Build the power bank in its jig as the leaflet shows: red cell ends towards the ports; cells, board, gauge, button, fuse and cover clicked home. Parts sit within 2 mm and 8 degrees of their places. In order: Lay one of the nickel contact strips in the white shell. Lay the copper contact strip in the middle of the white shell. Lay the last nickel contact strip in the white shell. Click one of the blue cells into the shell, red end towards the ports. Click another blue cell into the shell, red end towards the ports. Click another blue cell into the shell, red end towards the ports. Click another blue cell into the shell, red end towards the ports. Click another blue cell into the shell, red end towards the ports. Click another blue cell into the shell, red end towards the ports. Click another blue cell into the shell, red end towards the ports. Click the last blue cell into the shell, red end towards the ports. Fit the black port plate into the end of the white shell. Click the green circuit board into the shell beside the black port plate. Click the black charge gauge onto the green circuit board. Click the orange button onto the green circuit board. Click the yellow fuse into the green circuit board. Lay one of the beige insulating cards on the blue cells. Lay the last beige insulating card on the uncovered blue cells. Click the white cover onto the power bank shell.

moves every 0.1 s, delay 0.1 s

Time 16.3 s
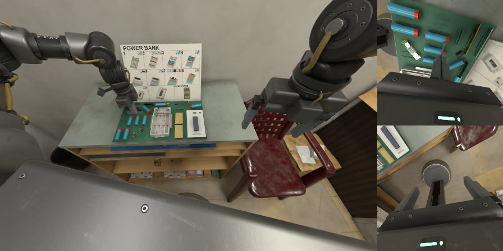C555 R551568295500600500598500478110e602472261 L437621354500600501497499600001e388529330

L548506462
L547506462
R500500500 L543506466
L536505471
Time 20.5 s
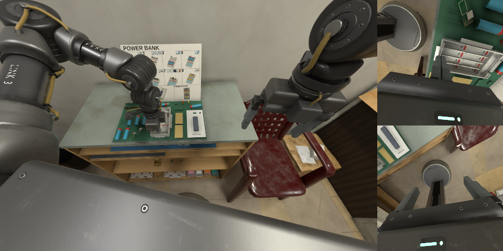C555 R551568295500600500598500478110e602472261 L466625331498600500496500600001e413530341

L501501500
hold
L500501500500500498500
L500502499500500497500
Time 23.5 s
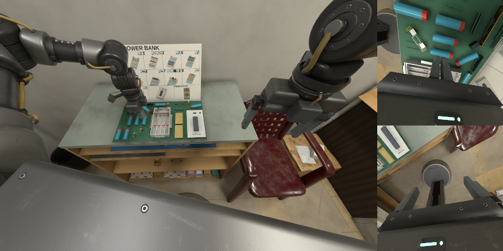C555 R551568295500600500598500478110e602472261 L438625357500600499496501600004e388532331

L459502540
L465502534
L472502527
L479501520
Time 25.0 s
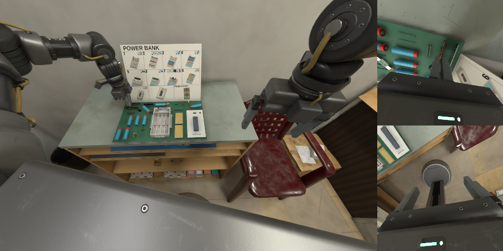C555 R551568295500600500598500478110e602472261 L419627377500600500496500600004e387535330

L501513501
L500513500
L500509500
hold
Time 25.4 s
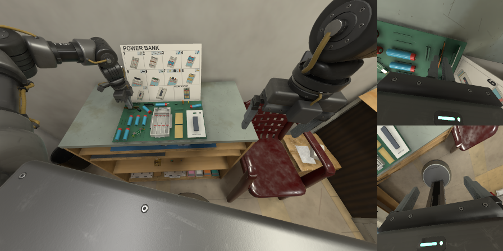C555 R551568295500600500598500478110e602472261 L419631377500600500497500600010e387537331

L501501500
L501500500
hold
hold
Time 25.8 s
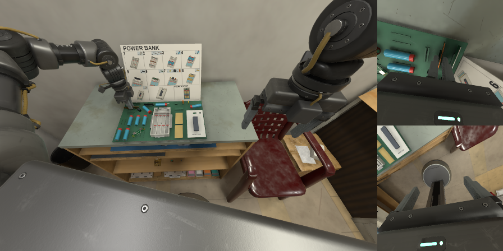C555 R551568295500600500598500478110e602472261 L419632377500600500497500600010e388538331

L500500500500500500490
hold
hold
hold
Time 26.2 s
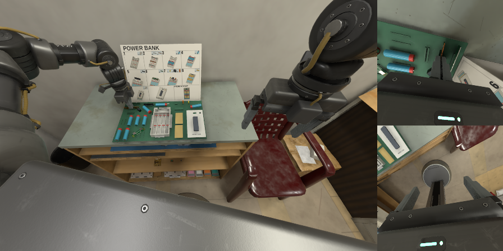C555 R551568295500600500598500478110e602472261 L419632377500600500497500600001e388538331

L500495500
L500488500e500489498
L502481498
L506477496
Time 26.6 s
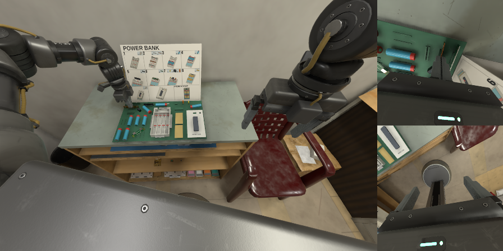C555 R551568295500600500598500478110e602472261 L419629377500600500497500600001e388536331

L513475492
L521476488
L529483482
L537492476
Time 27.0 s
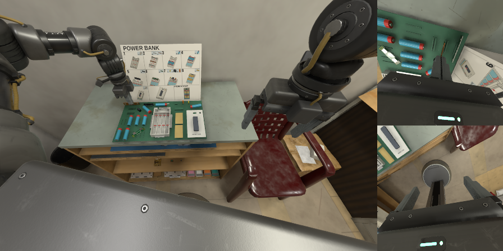C555 R551568295500600500598500478110e602472261 L425620373500600500497500600001e388531330

L544500473
L549506471e520500512
L551510469e524501514
L551511468e528501515
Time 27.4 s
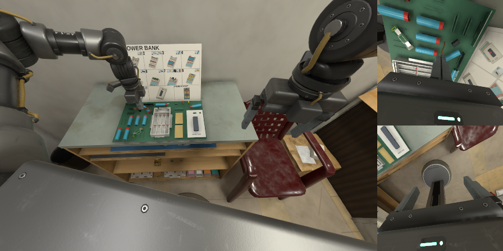C555 R551568295500600500598500478110e602472261 L445621361499600500497499600001e395530334

L548510470
L541508474
L533506480
L524505485
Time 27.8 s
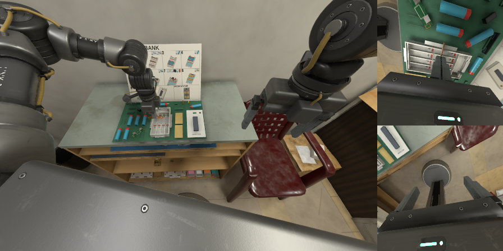C555 R551568295500600500598500478110e601472261 L461624351499600500497500600001e407531339

L516503490
hold
L502500499
hold
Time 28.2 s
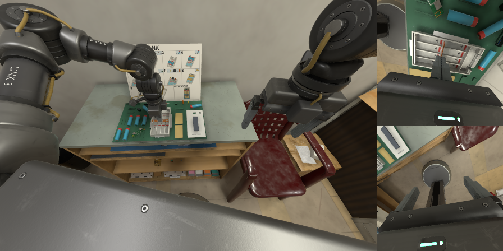C555 R551568295500600500598500478110e602472261 L465625348500600500497500600001e410532341

hold
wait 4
L499501500500500502500
L499502500
L499502500500500502500
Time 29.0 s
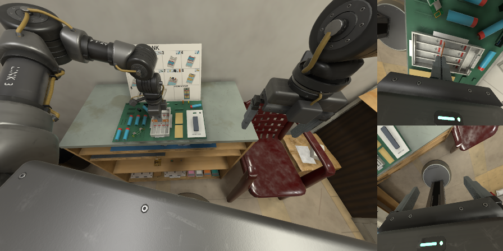C555 R551568295500600500598500478110e602472261 L465626348498600500497500600001e412532341

L500502500
L501501500
L501501500500500499500
L501501500500500498500
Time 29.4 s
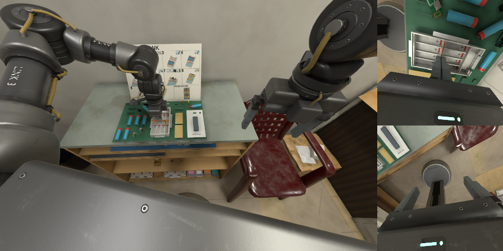C555 R551568295500600500598500478110e602472261 L465626348498600500497500600001e412532341

L500502499500500497500
L500504499
L500506500
L500506500
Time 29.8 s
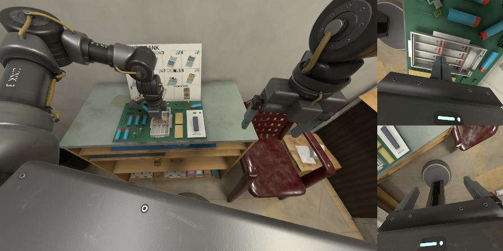C555 R551568295500600500598500478110e602472261 L465628348500600500497500600001e410534341

L500506500
L500506500
L500506500
L499506500
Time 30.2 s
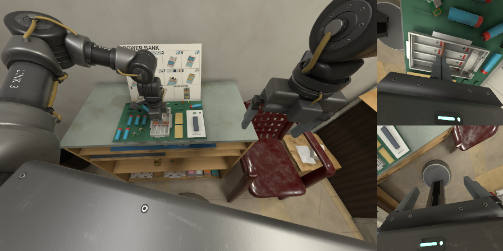C555 R551568295500600500598500478110e602472261 L465630348500600500497500600001e411535341

L499505500
hold
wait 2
L500500500500500500510
L500500500500500500506
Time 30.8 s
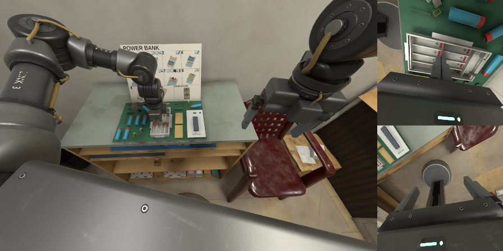C555 R551568295500600500598500478110e602472261 L465631348500600500497500600001e410536341

hold
hold
L500496500
L500489500
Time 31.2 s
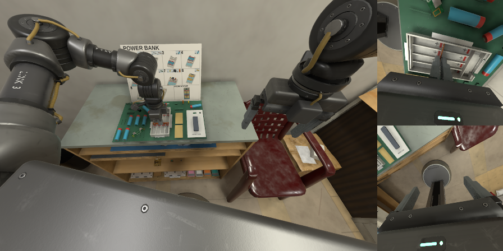C555 R551568295500600500598500478110e602472261 L465631348500600500497500600004e410536341

L497483503e496484496
L491481507e491483494
L482482513
L474484520
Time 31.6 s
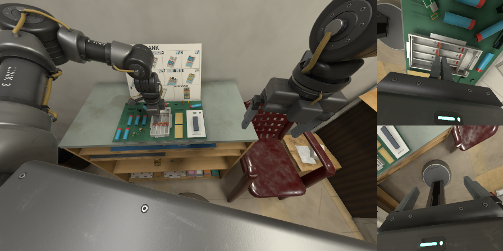C555 R551568295500600500598500478110e601472261 L462624351500600500497500600004e407531339

L466489527
L459497532
L455503535
L452506537
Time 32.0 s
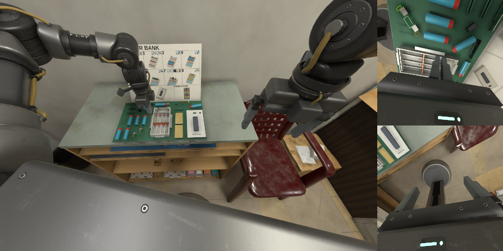C555 R551568295500600500598500478110e602472261 L447622363501600500497500600004e397531335

L452507537e487503494
L452507538
L456505536
L461505531
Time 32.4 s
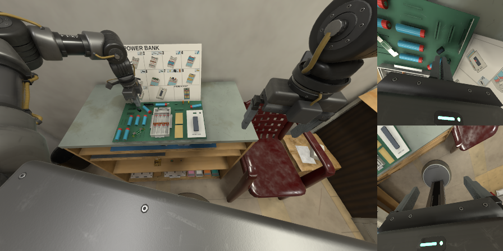C555 R551568295500600500598500478110e602472261 L429625377501600499497501600004e393533333

L470504524
L478503517
L486501511
hold
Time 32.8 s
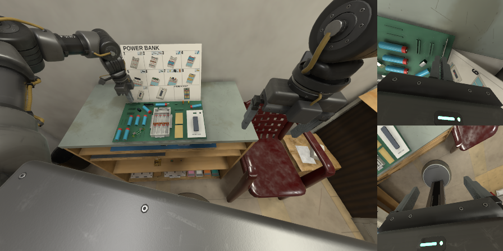C555 R551568295500600500598500478110e602472261 L419626385501600500497501600004e393534334

L498500502
hold
L500500500
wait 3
L500505500500500500506
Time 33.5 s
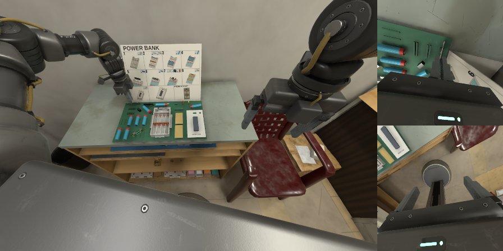C555 R551568295500600500598500478110e602472261 L419626385500600500497500600004e393535334

L501511500
L501514500
L501513501
L500509500
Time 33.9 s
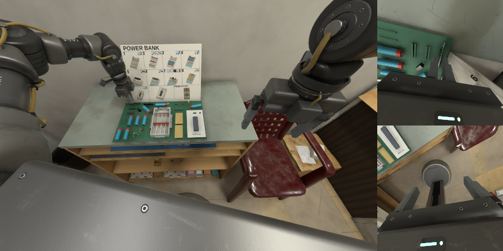C555 R551568295500600500598500478110e602472261 L419631386500600500497500600010e394537335

hold
hold
hold
L500499500500500500490
hold
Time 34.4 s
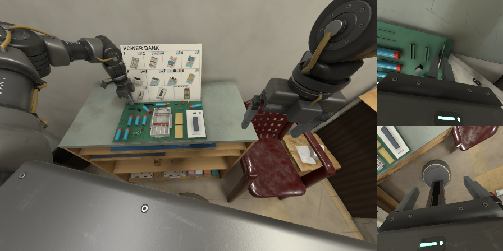C555 R551568295500600500598500478110e602472261 L419632386500600500497500600010e394538335

hold
L501500500
L501496500
L500490500
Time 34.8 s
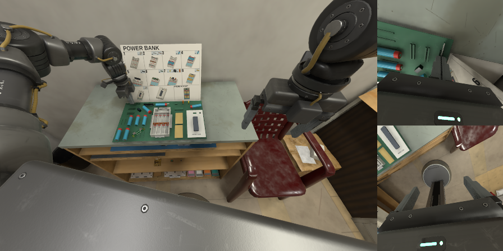C555 R551568295500600500598500478110e602472261 L419632386500600500497500600001e394538335

L503484499
L507481497
L515481493
L522481490e504485499
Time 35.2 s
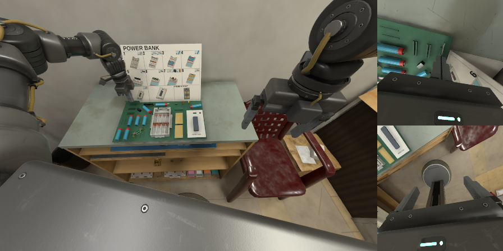C555 R551568295500600500598500478110e602472261 L421626385500600500497500600001e394534334

L531486486
L539493483
L544501481
L546505480
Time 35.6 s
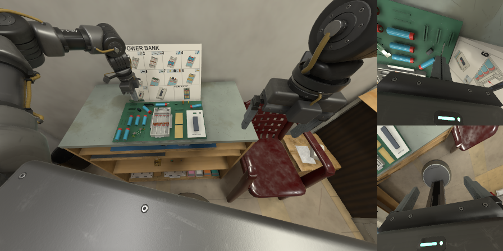C555 R551568295500600500598500478110e602472261 L433621379500600500497500600001e397531335

L548506479
L549506478e526500511
L546506480500500500500
L540505482
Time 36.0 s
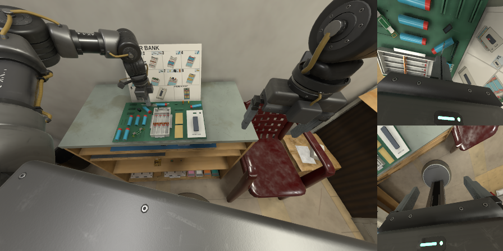C555 R551568295500600500598500478110e602472261 L449623372500600500497500600001e404532338

L531504486
L523503490
L514502494
L507501497
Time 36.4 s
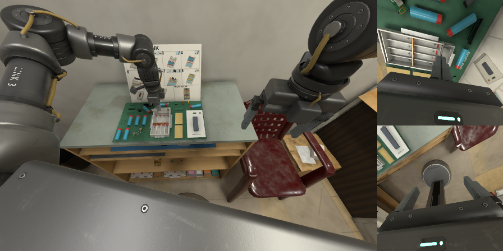C555 R551568295500600500598500478110e602472261 L463625366500600500497500600001e413533342

hold
hold
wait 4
L500500499500500501500
L499501499500500502500
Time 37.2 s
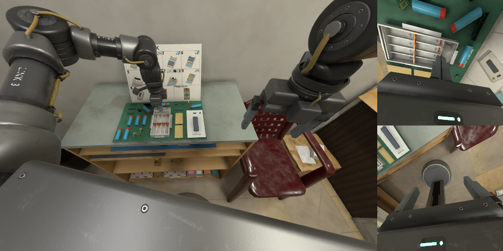C555 R551568295500600500598500478110e602472261 L464626365500600500497500600001e413533342

L499501499500500503500
L500502499
hold
L501501500
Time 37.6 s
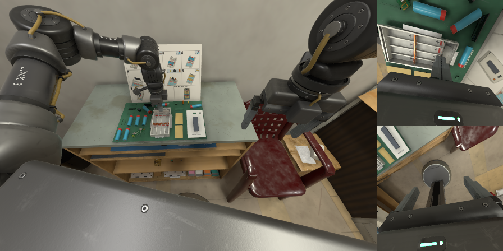C555 R551568295500600500598500478110e602472261 L464626365497600500497500600001e415533342

L501500500500500499500
L501501500500500497500
L500502500
L500503500
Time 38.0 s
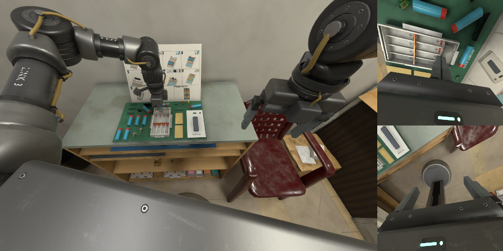C555 R551568295500600500598500478110e602472261 L464627365499600500497500600001e414534342

L500504500
L500505500
L500504500
L499503501
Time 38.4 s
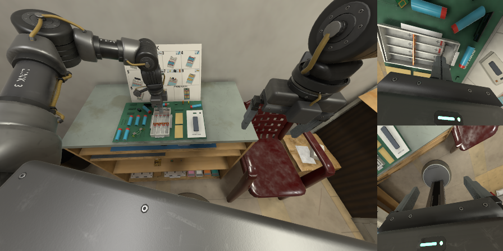C555 R551568295500600500598500478110e602472261 L464628365500600500497500600001e414535342

L499503501
L500504501
L500504500
L500504500
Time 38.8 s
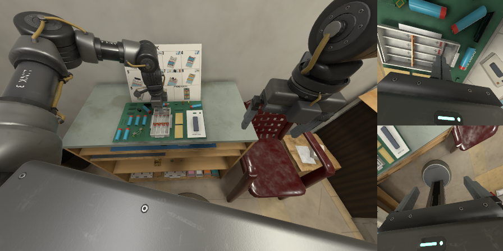C555 R551568295500600500598500478110e602472261 L464629366500600500497500600001e414536342

L500504500
L500504500
L500503500
hold
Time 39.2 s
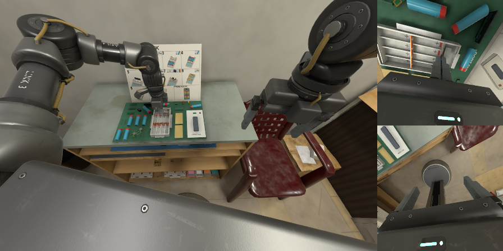C555 R551568295500600500598500478110e602472261 L464631366500600500497500600001e414537342

hold
L500501500500500500510
L500501500500500500506
hold
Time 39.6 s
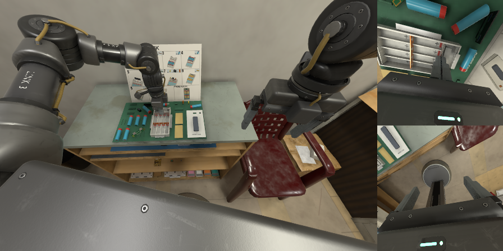C555 R551568295500600500598500478110e602472261 L464632366500600500497500600011e414537343

hold
L500499499
L500494499
L500490499
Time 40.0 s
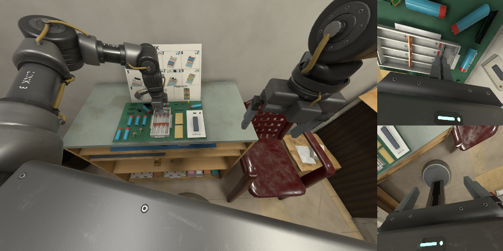C555 R551568295500600500598500478110e602472261 L464631366500600500497500600004e414537342

L500487499
L500487500
hold
L500497500
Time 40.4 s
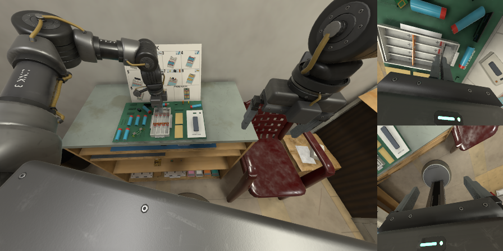C555 R551568295500600500598500478110e602472261 L464627366500600500497500600004e413534342

hold
hold
L493499498500500500540
L486499496500500500540e486496495
L476500493500500500540e477496492
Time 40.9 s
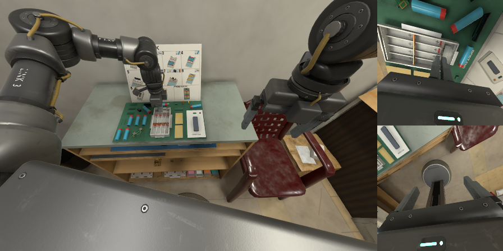C555 R551568295500600500598500478110e601472261 L463626365500600500497500600008e411534341

L468500490500500500540e470498489
L458499487500500500540e460499484
L451500485500500500528e454500479
L448500484e451501475
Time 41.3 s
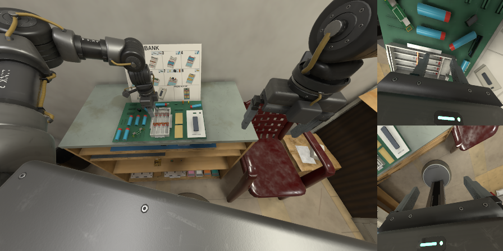C555 R551568295500600500598500478110e602472261 L449626361500600500497500600066e397533335

L448500484e453502473
L454500485
L462500488
L471500491
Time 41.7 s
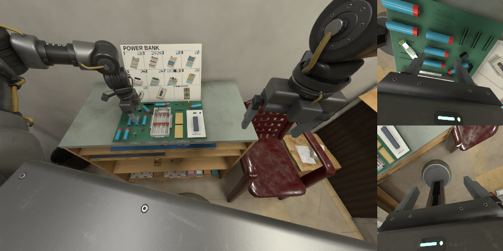C555 R551568295500600500598500478110e602472261 L430626356500600500497500600072e381534326

L479500494
L489500497
hold
hold
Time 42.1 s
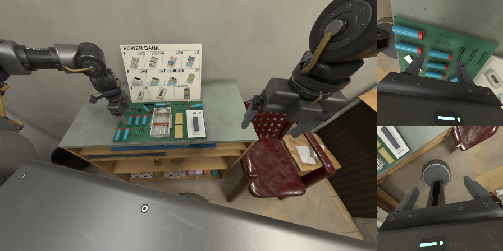C555 R551568295500600500598500478110e602472261 L423626353500600500497500600072e376535322

L500499500
hold
hold
hold
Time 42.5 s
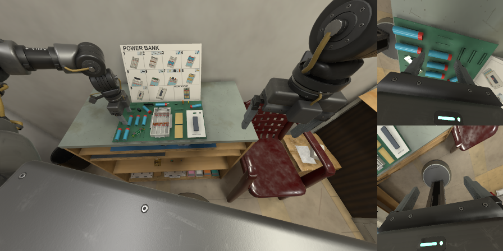C555 R551568295500600500598500478110e602472261 L423626353500600500497500600072e376535322

L500503500
L501506500
L501510500
L501512501
L500511501
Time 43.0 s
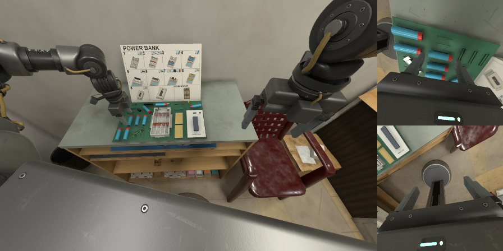C555 R551568295500600500598500478110e602472261 L423629353500600500497500600072e376537323

L500508501
L500504500
L501502499
hold
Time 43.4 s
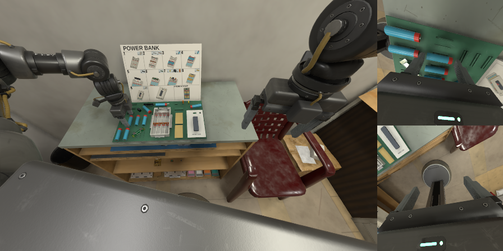C555 R551568295500600500598500478110e602472261 L423632354500600500497500600072e377538323

hold
hold
L500500500500500500483
hold
hold
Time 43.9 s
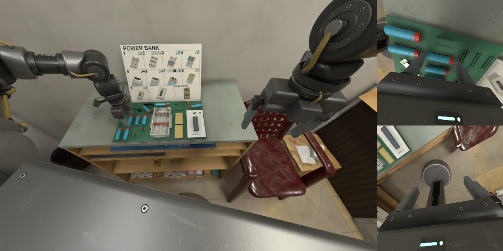C555 R551568295500600500598500478110e602472261 L423632354500600500497500600065e377538323

hold
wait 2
L501496500
L502490499
L507486497
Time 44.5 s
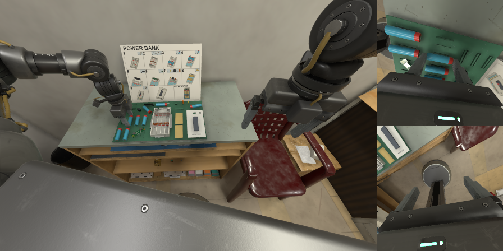C555 R551568295500600500598500478110e602472261 L424630353500600500497500600064e377537323

L513485494e506488503
L523485491
L532485487
L541490483
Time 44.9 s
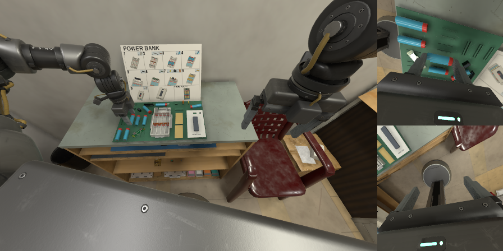C555 R551568295500600500598500478110e602472261 L431625350500600501496499600064e381533326

L549497480
L550502479e537495523
L545503481e538498521
L535503485e531499516
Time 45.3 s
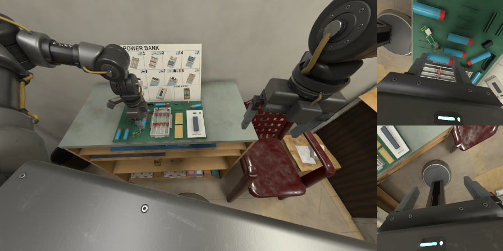C555 R551568295500600500598500478110e602472261 L449624343499600501497499600064e395531334

L526502489e523501512
L516502493e515499507
L508501496
hold
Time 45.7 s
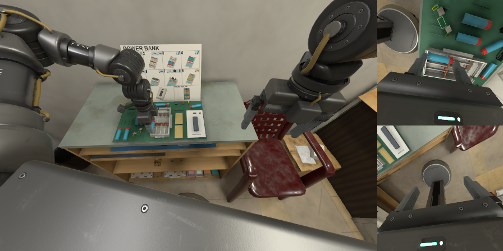C555 R551568295500600500598500478110e602472261 L457625339500600500496500600064e402531337

hold
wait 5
L500501500
L500502500500499500500
L500504500
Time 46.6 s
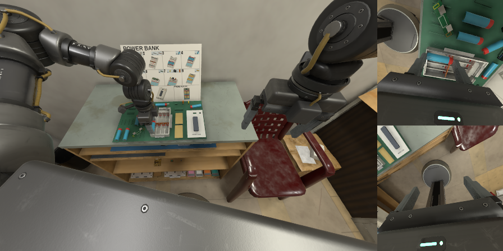C555 R551568295500600500598500478110e602472261 L457626339500600500496500600064e402532338

L500505500
L500505500
L500504500
L500504500
